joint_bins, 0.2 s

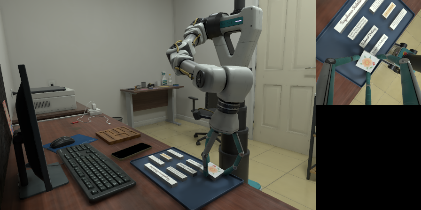R joints 65 -16 -86 43 -121 91 60, 492 185 27, -1 -22 -97, -100 0 1, 64, tips 0 -37 199, 34 19 199, -34 19 200. Torso joints 412. Base. Camera 1016 524 355, -65 -74 -18, -74 67 -5

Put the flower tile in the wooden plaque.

131 130 129 133 130 132 130 71 128 128 128 128 128 128 128 128 128 128 128 128 128
